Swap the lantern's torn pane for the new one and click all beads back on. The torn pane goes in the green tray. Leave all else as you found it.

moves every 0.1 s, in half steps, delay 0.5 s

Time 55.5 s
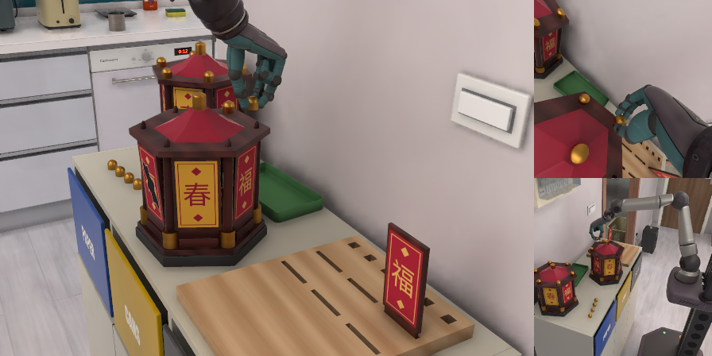C525 R493573490500600500576500565012t515532624i524559625m506559625r490543556l478542551e415509404

R396564589
R399580582
R406596570502498501500
R413608559
R421620545
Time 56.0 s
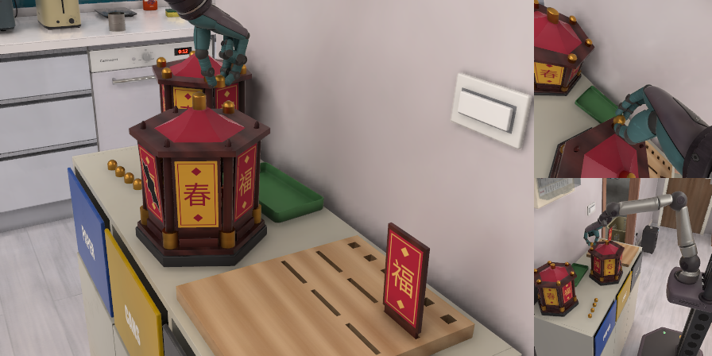C525 R476574511500600500575500566012t515532624i524560625m506559625r490543556l478542551e412506415

R428630533e507516566
R437636522e509520568
R443640513500500500500e510524571
R452638506
R459632500
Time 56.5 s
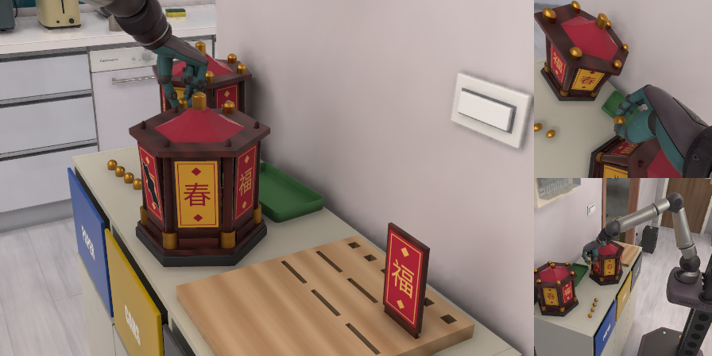C525 R458592525500600500575500566012t515532624i524560625m506559625r490543556l478542551e411507427

R471614497
R483594495
R491568496
R497548497t501512496i499492497m500495498
R499526497500500500500t500504499i500497499m500498499
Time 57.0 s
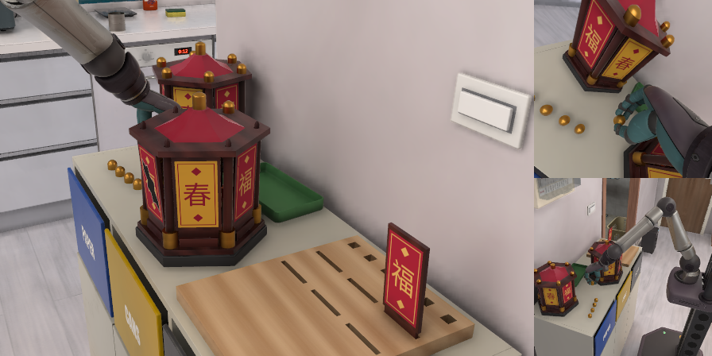C525 R447619528500600500575500566012t515532624i524560625m506559625r490543556l478542551e412511441

R499512497t500499500i500501500m500501500
Rt500497500i499504500m500503500
Rt500496500i500505500m500505500
Rt500491500i500510500m500511500r500498503l500499501
Rt501494500i500508500m500508500r500498506l501498505
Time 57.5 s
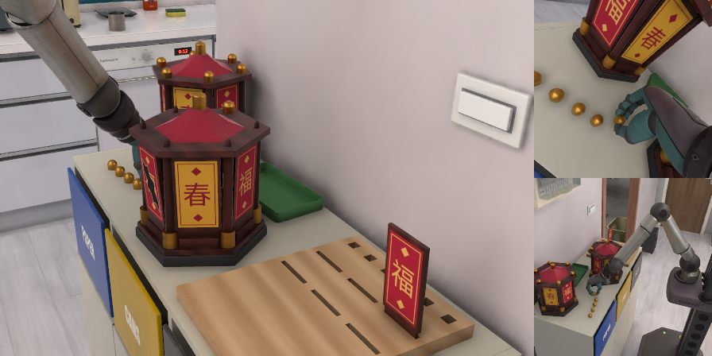C525 R445633528500600500575500567013t515531624i524560625m506559625r490543556l478542551e412516449

Ri500504500r500499504l500499504
Rm500501501r500500502l500499503
Rr500500502l500500502
hold
Rr500500502l501500502
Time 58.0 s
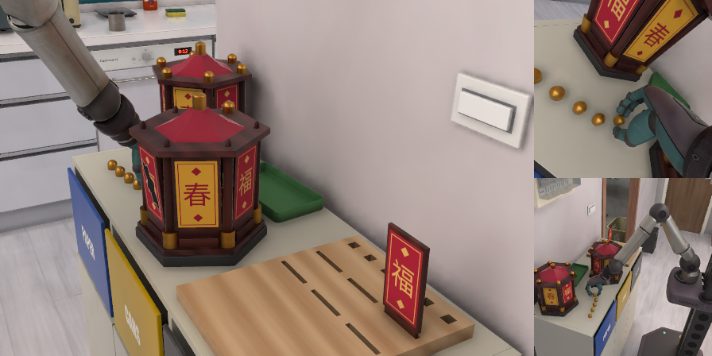C525 R445634528500600500575500567031t515523624i524570625m506569625r490541559l478540553e413516450

Rr500500502
Rt500501500r500500502l500500502
Rr500500502
hold
Rr500499501
Rl501499501
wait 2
R502498496
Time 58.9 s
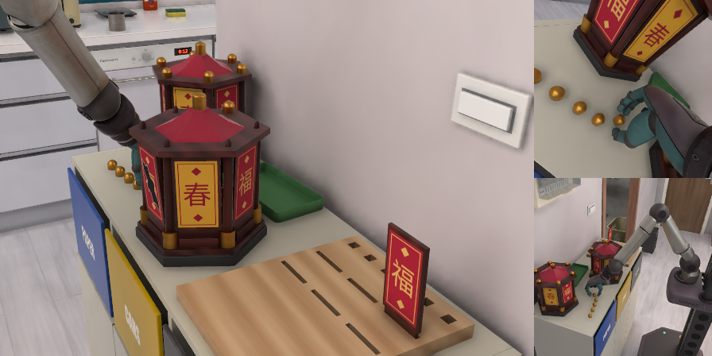C525 R445634528500600500575500567032t515523624i524570625m506570626r490540566l479539560e412516450

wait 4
R499478497
R501456498
R506426500
R516404502
R528382501e502474432
R539366499e505476426
R549358492500502500500e505478424
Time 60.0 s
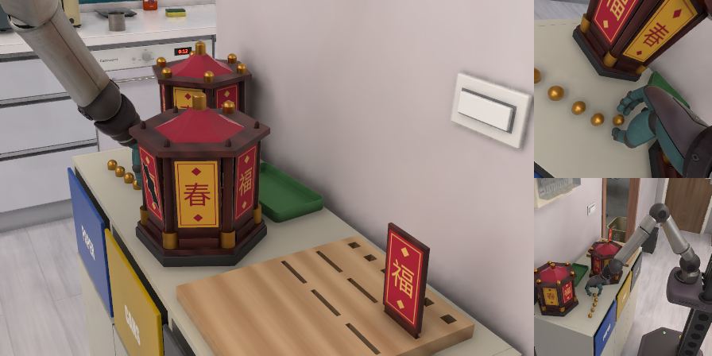C525 R446632528500600500575500567032t515523624i524570625m506570626r490540566l479539560e412515448

R556356484
R565360473500502500500
R575368460500502500500
R585376446500504500500
R590388435500506500500
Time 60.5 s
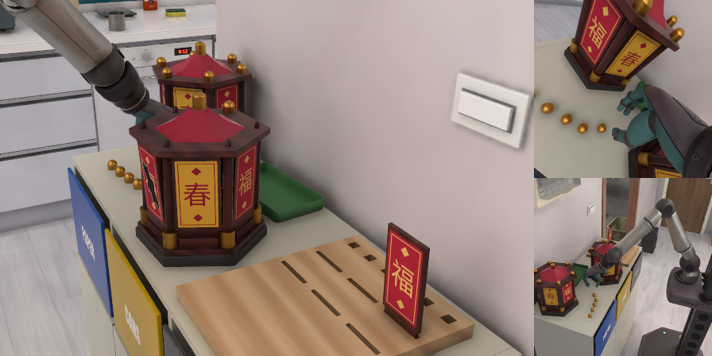C525 R450612528500600500575500566032t515523624i524570625m506570626r490540566l479539560e412510436

R596406420500510500500
R598424410500512500500e506498448
R588450409500514500500
R573472418500514500500
R546490441
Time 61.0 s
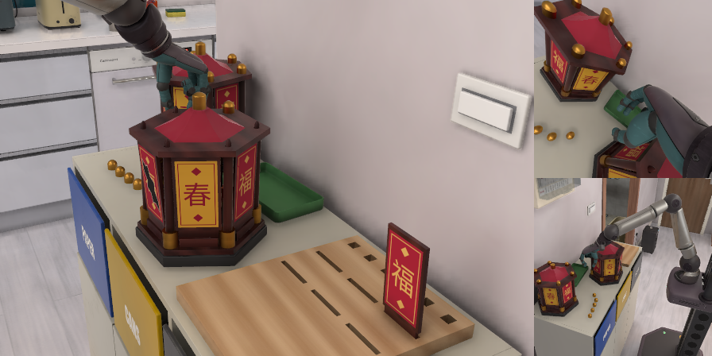C525 R464587523501600500576500565032t515523624i524570625m506570626r490540566l479539560e411507424

R525496467500506500500
hold
hold
hold
hold
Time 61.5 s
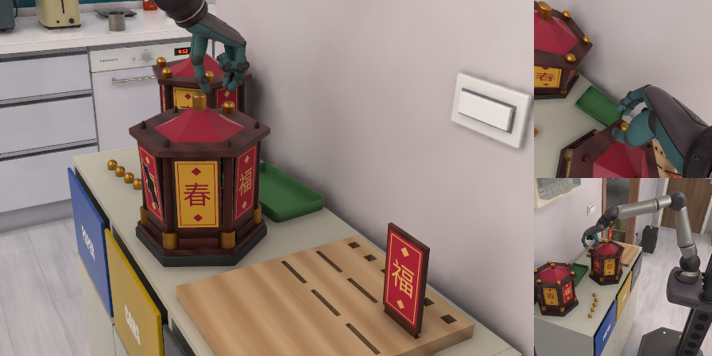C525 R482575506500600500582500558032t515523624i524570625m506570626r490540566l479539560e412506416

R498510499
R500520500
R500530500
R503532499
R501532498
R499528497
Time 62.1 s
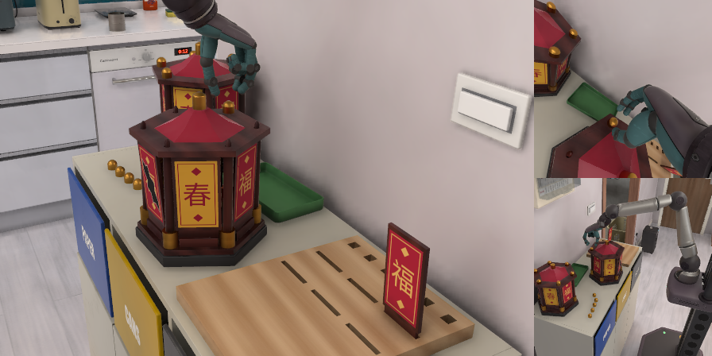C525 R483575504500600500582500557032t515523624i524570625m506570626r490540566l479539560e412506415

R498520499
hold
hold
Rt500505500i500495500m500494500
hold
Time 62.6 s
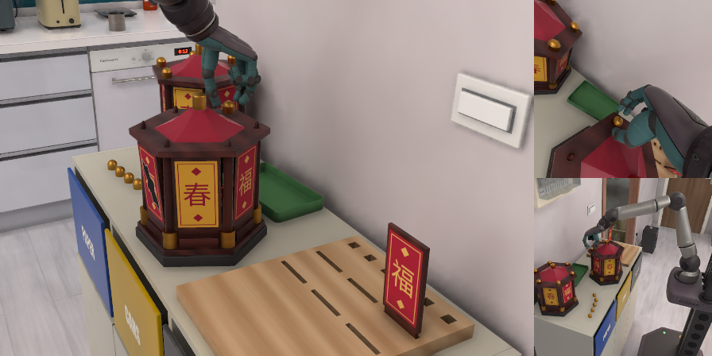C525 R484581505500600500582500557032t515523624i524570625m506570626r490540566l479539560e413507416

Ri500495500m500494500
Rt500504500i500495500m500499499
Rt500504500i500495500
Rt500499500i499494500
Ri499494500
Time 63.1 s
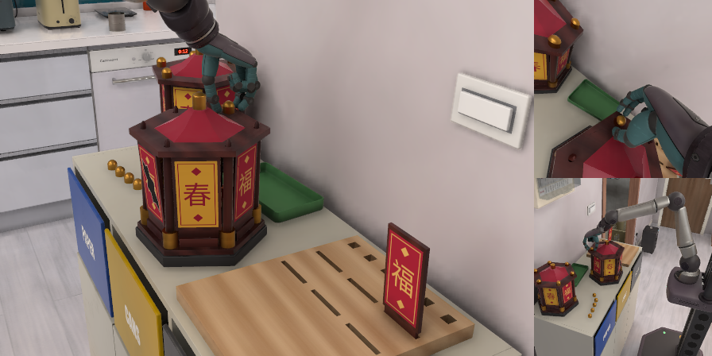C525 R484583505500600500582500557025t515527624i524567625m506567626r490540566l479539560e413507417

Ri500494500
Rt500507498i500497498m500497499l500500499
Rt501515496i499495497m500494498r500500497l500500498
Rt502521494i498492496m500491497l501500497
Rt501511497i498494498m500497499r500500497
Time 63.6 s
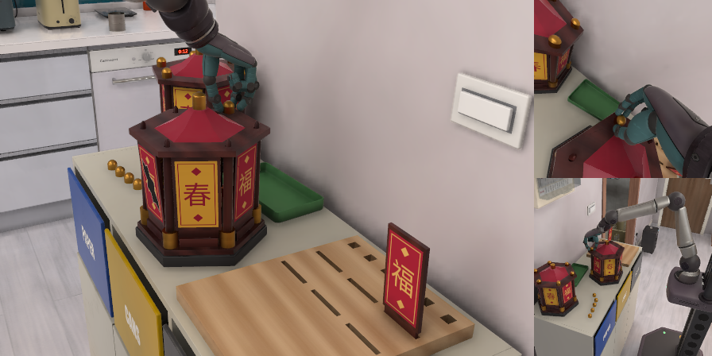C525 R484583505500600500582500557020t515528624i524559626m506567625r490540566l479539560e413507417

Rt500508498r500500497l501501497
R500496500t501511497i498492497m500498499r500500497
R501496503t501513496i499491497m500496499r500500497l500500498
R502496505t501514496r500500497l500500498
R503496508t501516495i498490497m500495498l500500498
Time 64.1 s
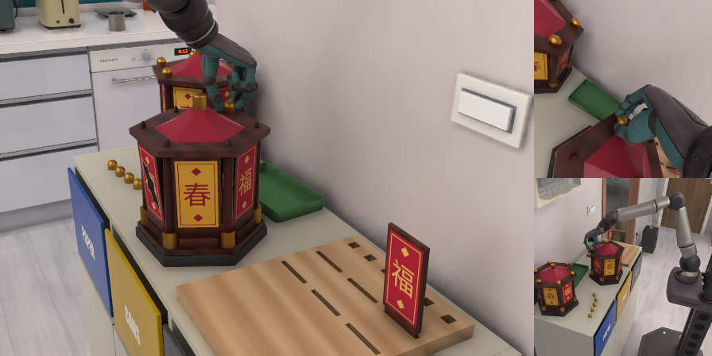C525 R483583505500600500582500557013t515532624i524558625m506562624r490540563l479539557e413507417

R503494508t502519494i498491497m499494498r500501498l500501498
R504490506t503522493i498491497m499493497
R499490497t503522492r500501498l500501499
R496488490t503524491m500492496r499501499l500501499
R494488489
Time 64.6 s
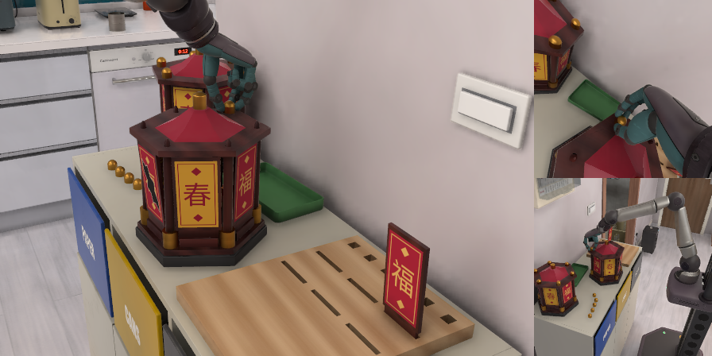C525 R484582506500600500582500557011t515532624i523555624m506561624r490540558l479540553e414507417

Ri498492497m500491496r500502499l500501499
Rt502521492i498491496
hold
hold
hold
